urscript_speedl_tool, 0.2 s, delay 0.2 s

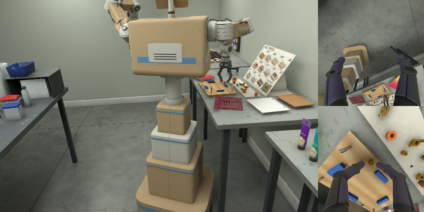R 463 545 1670, 0 100 0, 75 0 -66, 28, tips 0 -24 146, 0 21 147. L -202 282 1861, 0 100 0, 46 0 89, 126, tips 0 75 146, 0 -74 147. Base. Camera 1412, -2 40 92, 100 6 0

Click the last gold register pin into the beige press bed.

speedl(in_tool([0.000, 0.002, -0.137, -0.01, 0.00, 0.04]), a=5) # right
rq_move(203) # right
set_thumb([0.000, 0.000, 0.000]) # right
set_index([0.000, 0.000, 0.000]) # right
speedl(in_tool([0.000, 0.000, 0.000, 0.00, 0.00, 0.00]), a=5) # left
rq_move(0) # left
set_thumb([0.000, 0.000, 0.000]) # left
set_index([0.000, 0.000, 0.000]) # left
set_base([0.000, 0.000, 0.00])
